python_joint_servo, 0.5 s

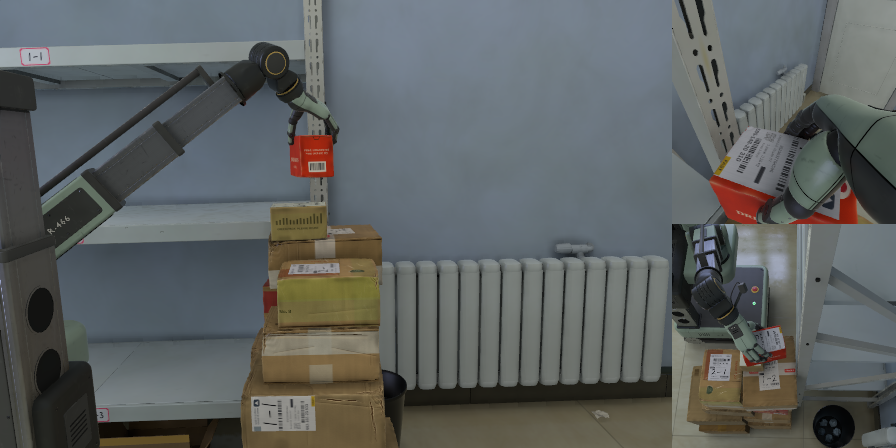R joints 72 127 142 142 22 -85 19, 355 -600 1069, 48 13 -87, 27 -96 0, 76, tips 15 2 124, 21 92 125, 4 93 125, -13 92 121. Torso joints 320. Camera -884 -644 1055, 99 -1 -16, -2 -100 -3
arm.servo_j([1.262, 2.210, 0.142, 0.142, 0.384, -1.487, 0.330])
arm.gripper.move(0.076)
arm.move_thumb(0.015, 0.002, 0.124)
arm.move_index(0.021, 0.092, 0.125)
arm.move_middle(0.004, 0.093, 0.125)
arm.move_ring(-0.013, 0.092, 0.121)
torso.move(0.320)

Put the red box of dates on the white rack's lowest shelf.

arm.servo_j([1.238, 2.290, 0.093, 0.093, 0.519, -1.632, 0.222])
arm.gripper.move(0.061)
arm.move_thumb(0.016, 0.044, 0.119)
arm.move_index(0.020, 0.067, 0.124)
arm.move_middle(0.004, 0.080, 0.124)
arm.move_ring(-0.013, 0.086, 0.122)
